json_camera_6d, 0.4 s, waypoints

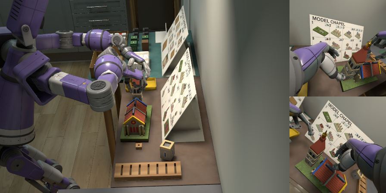R -42 -32 1753, 7 82 57, 98 -14 9, 26, tips 15 26 125, 24 67 125, 7 67 125, -10 40 66. L -37 -99 1912, -2 98 -21, -100 0 9, 70, tips 15 -4 124, 23 -89 126, 6 -89 126, -9 -40 66. Base. Camera 1166, -7 -82 -57
{"right": {"position": [-0.042, -0.032, 1.753], "rotation": [-0.159, -0.553, 0.818, 0.985, -0.144, 0.094], "gripper": 0.026, "thumb": [0.015, 0.026, 0.125], "index": [0.024, 0.067, 0.125], "middle": [0.007, 0.067, 0.125], "ring": [-0.010, 0.040, 0.066]}, "left": {"position": [-0.037, -0.099, 1.912], "rotation": [-0.092, -0.208, -0.974, -0.996, 0.004, 0.093], "gripper": 0.070, "thumb": [0.015, -0.004, 0.124], "index": [0.023, -0.089, 0.126], "middle": [0.006, -0.089, 0.126], "ring": [-0.009, -0.040, 0.066]}, "base": [0.000, 0.000, 0.000]}

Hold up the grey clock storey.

{"right": {"position": [-0.042, -0.032, 1.753], "rotation": [-0.160, -0.553, 0.818, 0.985, -0.145, 0.095], "gripper": 0.026, "thumb": [0.015, 0.026, 0.125], "index": [0.024, 0.067, 0.125], "middle": [0.007, 0.067, 0.125], "ring": [-0.010, 0.040, 0.066]}, "left": {"position": [-0.031, -0.059, 1.890], "rotation": [-0.097, -0.342, -0.935, -0.995, 0.007, 0.101], "gripper": 0.070, "thumb": [0.015, -0.005, 0.124], "index": [0.023, -0.090, 0.126], "middle": [0.006, -0.089, 0.126], "ring": [-0.009, -0.039, 0.066]}, "base": [0.000, 0.000, 0.000]}
